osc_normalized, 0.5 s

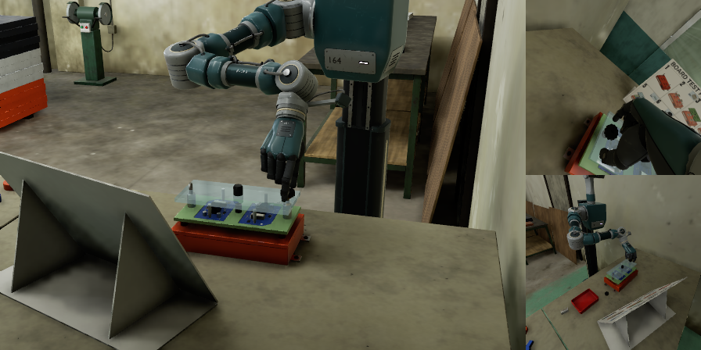R 536 52 132, 1 -1 -100, 98 19 0, 34, tips 15 14 125, 15 84 125, 6 43 74, -10 40 66, -21 39 59. Base. Camera 1604 541 624, -83 -42 -37, -46 89 0

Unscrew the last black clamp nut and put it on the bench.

[0.027, 0.004, 0.003, 0.000, 0.000, 0.000, 0.33, 0.000, 0.000, 0.000, -0.003, -0.020, 0.000, 0.000, 0.000, 0.000, 0.000, 0.000, 0.000, 0.000, 0.000, 0.000, -0.001, 0.000, -0.001]
